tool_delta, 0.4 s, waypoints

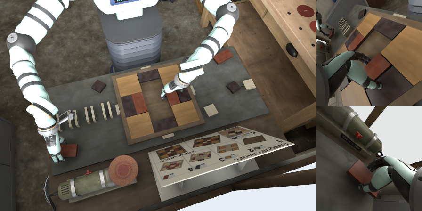R -341 804 166, 0 100 0, 5 0 -100, 45, tips 13 10 105, 20 68 105, 5 68 105. L 91 817 430, 24 97 8, 92 -25 29, 64, tips 13 -1 105, 20 -77 105, 6 -78 106. Base. Camera 861, 3 91 41, 100 -3 0

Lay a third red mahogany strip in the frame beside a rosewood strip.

R579437479505497495485t501512499i500495499m500493499 L501509502500500500499t499500500i500500500m500500500 B500500500
